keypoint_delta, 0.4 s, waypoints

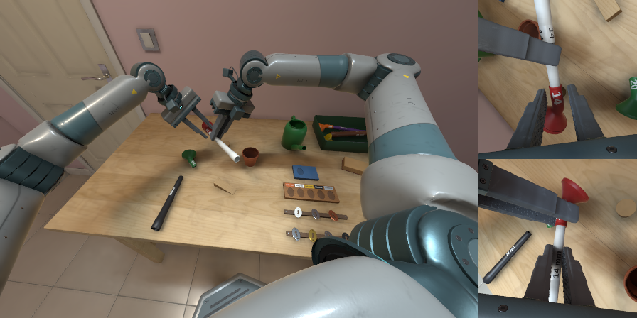R -84 363 467, -47 88 5, 80 40 45, 14. L -122 376 515, 48 85 22, -68 52 -52, 32. Base. Head -26 46. Camera 546, 0 72 69, 100 0 0

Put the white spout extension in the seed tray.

R501500502511506505488495492 L493488496500501500500501500 B500499500
